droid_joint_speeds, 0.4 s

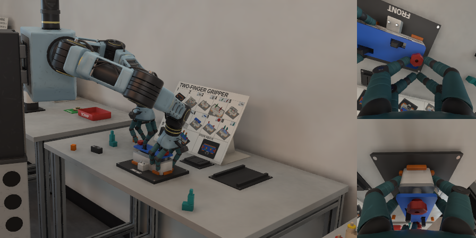R joints 70 59 -98 104 -88 59 23, 408 -190 869, -10 33 -94, -95 -30 0, 52, tips 19 -33 131, 19 35 131, -19 35 131, -19 -33 131. L joints 85 6 -106 93 -97 74 -145, 382 -53 919, 0 0 -100, -59 81 0, 23, tips 19 20 131, 19 -19 131, -19 -7 128, -19 8 128. Torso joints 768. Base. Camera -195 -1597 1422, 41 88 -25, 91 -42 4

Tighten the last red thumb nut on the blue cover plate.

[0.00, 0.00, 0.00, 0.00, 0.00, 0.00, 0.00, 0.67, 0.000, 0.000, 0.000, 0.000, 0.000, 0.000, 0.000, 0.000, 0.000, 0.000, 0.000, 0.000, -0.08, 0.08, 0.06, 0.17, -0.10, 0.07, 2.20, 0.68, 0.000, 0.011, 0.000, 0.000, -0.012, 0.001, 0.000, -0.038, 0.006, 0.000, 0.035, 0.006, 0.000, 0.000, 0.000, 0.000]
